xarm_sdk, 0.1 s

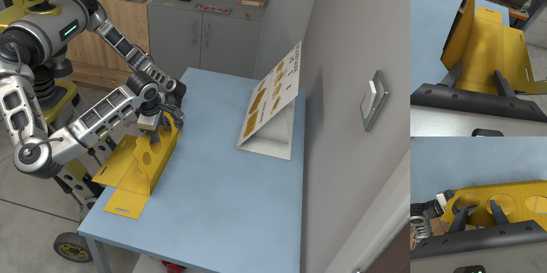R 434 -181 942, 7 34 -94, -5 -94 -34, 50. L 416 -98 817, -8 -80 -59, -99 10 0, 70. Base. Camera 637 -871 1537, -7 76 -65, 99 14 6
right.set_servo_cartesian([433.9, -181.0, 942.5, -159.9, -2.9, -4.0])
right.set_gripper_position(387)
left.set_servo_cartesian([416.0, -98.2, 816.5, -179.8, -53.9, -96.0])
left.set_gripper_position(537)
base.move(0.0, 0.0, 0.0)

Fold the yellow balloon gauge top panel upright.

right.set_servo_cartesian([436.1, -180.8, 940.5, -159.9, -2.8, -4.0])
right.set_gripper_position(386)
left.set_servo_cartesian([415.3, -96.2, 802.0, -180.2, -51.9, -95.7])
left.set_gripper_position(541)
base.move(-0.1, 0.0, 0.0)
